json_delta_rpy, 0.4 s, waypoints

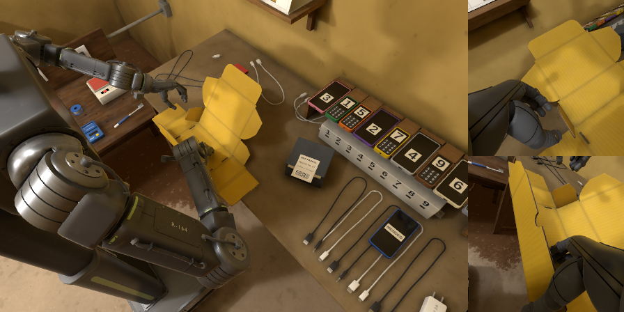R 335 -45 871, -13 -7 -99, 71 69 -14, 81, tips 14 -6 103, 17 89 104, 3 88 104, -11 90 102, -23 88 86. L 411 158 956, 14 -32 -94, -98 10 -18, 31, tips 13 -18 105, 18 -61 105, 3 -61 105, -10 -61 102, -23 -63 92. Base. Camera 167 -533 1668, 29 46 -84, 77 -64 -9

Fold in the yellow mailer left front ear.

{"right": {"position": {"x": -3.2, "y": -1.8, "z": -15.4}, "rotation": {"roll": -1.6, "pitch": 3.1, "yaw": 0.1}, "thumb": {"thumb_x": 0.4, "thumb_y": 0.3, "thumb_z": 0.1}, "index": {"index_x": 0.0, "index_y": 0.1, "index_z": -0.1}, "middle": {"middle_x": 3.0, "middle_y": 12.0, "middle_z": 0.0}, "ring": {"ring_x": -0.1, "ring_y": -0.6, "ring_z": 0.2}, "little": {"little_x": 0.1, "little_y": 0.2, "little_z": 0.0}}, "left": {"position": {"x": -28.1, "y": 5.5, "z": -3.4}, "rotation": {"roll": -1.5, "pitch": -4.0, "yaw": -0.7}, "grip": 0.37, "thumb": {"thumb_x": 0.0, "thumb_y": 0.8, "thumb_z": 0.2}, "index": {"index_x": 0.0, "index_y": -0.2, "index_z": 0.0}, "middle": {"middle_x": 0.9, "middle_y": 0.8, "middle_z": 0.1}, "ring": {"ring_x": 0.0, "ring_y": 0.1, "ring_z": 0.0}, "little": {"little_x": -0.1, "little_y": 0.1, "little_z": 0.0}}, "base": {"forward": -0.2, "left": 0.0, "turn_left": 0.0}}
